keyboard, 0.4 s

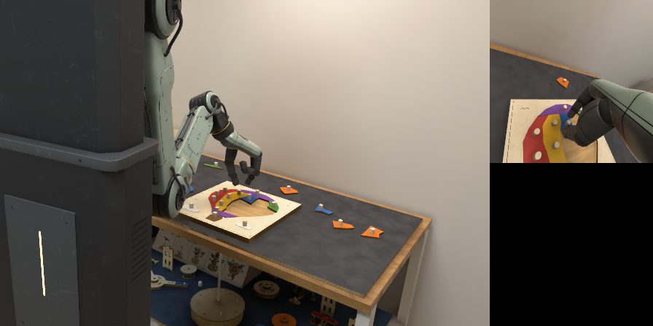R 29 497 1312, 2 100 1, 96 -2 28, 7, tips 19 37 148, 21 76 150, 8 52 86, -13 49 79. Base. Camera 579, 2 32 95, 100 -8 0

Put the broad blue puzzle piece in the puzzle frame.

> a82 r1 w29 k1 q23 middle 0 0 2
